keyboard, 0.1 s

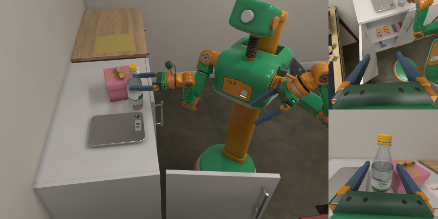R -134 632 890, -100 5 3, 3 1 100, 80. L 310 600 658, -65 76 10, 12 -3 99, 80. Camera 1568, -1 66 75, 100 1 0

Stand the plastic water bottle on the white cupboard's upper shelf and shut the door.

R> a4 f4 w1
